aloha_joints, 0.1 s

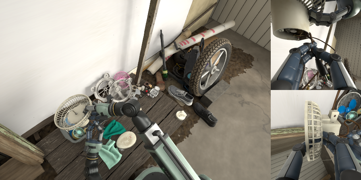R joints 0 115 41 36 -65 141, 635 -35 606, 69 54 -49, -37 -32 -87, 0, tips 0 7 138, 12 22 149, -12 21 149. L joints -10 69 27 145 -62 -37, 605 -59 493, 59 -63 51, -79 -57 22, 0, tips 0 -4 140, 12 -5 147, -12 3 143. Torso joints 19. Camera 250 83 1340, 36 -43 -82, -68 -72 8
[-0.183, 1.207, 0.027, 2.527, -1.083, -0.639, 0.00, 0.000, -0.004, 0.140, 0.012, -0.005, 0.147, -0.012, 0.003, 0.143, -0.008, 2.011, 0.041, 0.628, -1.142, 2.467, 0.00, 0.000, 0.007, 0.138, 0.012, 0.022, 0.149, -0.012, 0.021, 0.149, 0.019]

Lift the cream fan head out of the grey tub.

[-0.175, 1.185, 0.033, 2.527, -1.101, -0.644, 0.00, 0.000, -0.026, 0.122, 0.012, 0.022, 0.129, -0.012, 0.022, 0.130, -0.007, 2.013, 0.041, 0.650, -1.110, 2.455, 0.00, 0.000, 0.024, 0.124, 0.012, -0.018, 0.130, -0.012, -0.019, 0.129, 0.020]
